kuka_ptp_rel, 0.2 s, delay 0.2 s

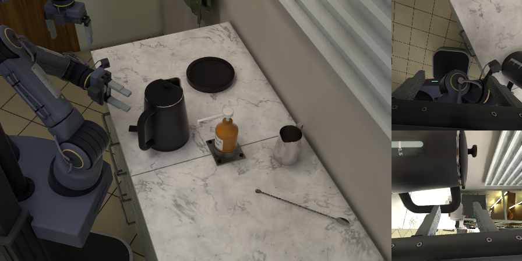R joints 100 -58 120 125 -33 86 45, 255 -256 1092, -28 -95 -14, 1 -15 99, 56. L joints -52 29 -6 73 -11 93 47, 375 -47 1203, 0 0 -100, 0 -100 0, 110. Torso joints 540. Camera -721 -723 2157, 64 16 -75, 25 -97 0

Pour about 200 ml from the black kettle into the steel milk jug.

R: PTP_REL {A1 0.76, A2 0.23, A3 -1.12, A4 2.08, A5 -1.37, A6 -2.62, A7 0.64}
R: GRIP(56.8)
